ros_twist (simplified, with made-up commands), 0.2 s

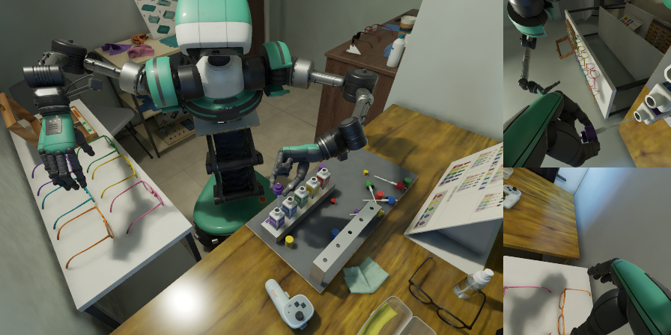R 444 -398 277, 0 0 -100, 100 0 0, 96, tips 15 -12 123, 21 106 124, 4 106 125, -13 107 122, -28 104 102. L 580 69 209, 56 -66 -50, 77 64 0, 12, tips 16 -26 124, 16 -62 125, 7 -45 62, -10 -42 56, -22 -42 51. Base. Camera 987 -66 706, -70 12 -70, 22 97 -5

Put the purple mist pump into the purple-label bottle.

right_twist: {linear: {x: 0.000, y: 0.000, z: 0.000}, angular: {x: 0.00, y: 0.00, z: 0.00}}
right_gripper: {position: 0.096}
right_thumb: {thumb_x: 0.000, thumb_y: 0.000, thumb_z: 0.000}
right_index: {index_x: 0.000, index_y: 0.000, index_z: 0.000}
right_middle: {middle_x: 0.000, middle_y: 0.000, middle_z: 0.000}
right_ring: {ring_x: 0.000, ring_y: 0.000, ring_z: 0.000}
right_little: {little_x: 0.000, little_y: 0.000, little_z: 0.000}
left_twist: {linear: {x: -0.003, y: -0.003, z: -0.036}, angular: {x: -0.12, y: -0.05, z: 0.00}}
left_gripper: {position: 0.000}
left_thumb: {thumb_x: 0.000, thumb_y: 0.000, thumb_z: 0.000}
left_index: {index_x: 0.000, index_y: 0.000, index_z: 0.000}
left_middle: {middle_x: 0.000, middle_y: 0.000, middle_z: 0.000}
left_ring: {ring_x: 0.000, ring_y: 0.000, ring_z: 0.000}
left_little: {little_x: 0.000, little_y: 0.000, little_z: 0.000}
cmd_vel: {linear: {x: 0.000, y: 0.000}, angular: {z: 0.00}}
